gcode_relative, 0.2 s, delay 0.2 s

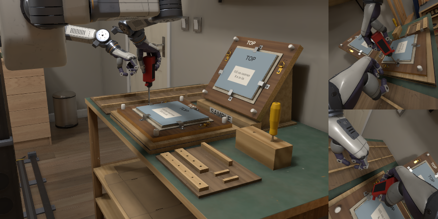R 503 155 212, 2 -5 -100, 88 48 -1, 36, tips 9 20 124, 21 69 125, 4 72 125, -12 75 121, -27 68 110. L 469 270 161, 9 -24 -97, -63 74 -24, 5, tips 17 -33 106, 18 -61 108, 6 -43 74, -9 -40 65, -22 -39 59. Base. Camera -80 -1177 493, 43 85 -30, 89 -45 0

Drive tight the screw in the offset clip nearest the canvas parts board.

T1 G91 G1 X-0.8 Y-0.3 Z3.0 A0.3 B-0.1 C6.8 S20.2
T1 M100 (index) 0.1 -1.7 -0.6
T2 G91 G1 X0.0 Y0.0 Z0.0 A0.0 B0.0 C0.0 S4.7
